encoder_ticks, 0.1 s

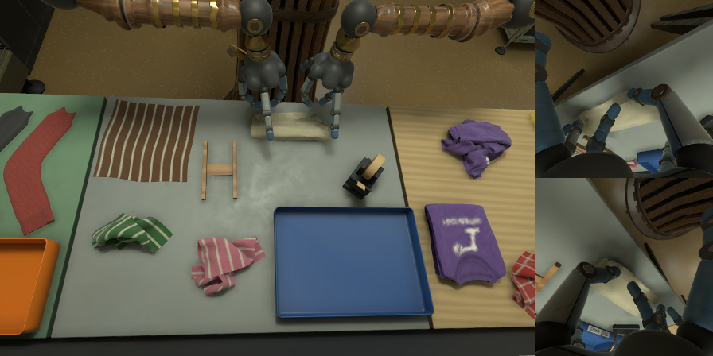R joints 60 55 -136 135 28 -80 -5, 335 -77 56, 12 15 -98, -11 98 13, 25, tips 0 -22 179, 143 0 159, 0 23 179, -143 0 159. L joints 67 52 -139 136 25 -84 11, 320 88 54, 11 -14 -99, -25 95 -16, 24, tips 0 22 178, 139 0 161, 0 -22 179, -144 0 159. Torso joints 479. Base. Camera 890 -125 800, -37 7 -93, 1 100 7
2730,2678,497,3582,2362,1133,1994,25,0,-22,179,143,0,159,0,23,179,-143,0,159,2815,2637,466,3595,2337,1097,2171,24,0,22,178,139,0,161,0,-22,179,-144,0,159,479,0,0,2048

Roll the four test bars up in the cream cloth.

2724,2704,540,3593,2442,1132,1958,25,0,-23,179,143,0,159,0,22,179,-143,0,159,2814,2646,514,3607,2409,1075,2150,24,0,21,179,140,0,160,0,-22,179,-147,0,157,479,0,0,2048
